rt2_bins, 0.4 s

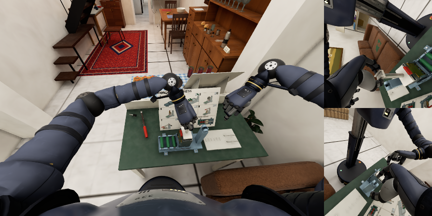R 402 -327 1111, -13 -2 -99, -40 92 4, 31, tips 15 15 124, 15 79 126, 6 43 74, -10 40 66, -21 39 59. L 393 -137 1068, 10 -52 -85, 99 9 6, 19, tips 14 -29 124, 23 -62 125, 6 -63 125, -10 -43 56, -22 -42 51. Base. Head -1 52. Camera 126 -1 1525, 62 -1 -78, -2 -100 0

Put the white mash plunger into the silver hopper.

0 128 128 128 128 128 128 171 128 128 128 128 128 128 128 128 128 128 128 128 128 128 128 124 132 126 128 128 128 245 128 128 128 128 128 128 128 128 128 128 128 128 128 128 128 128 128 128 128 128
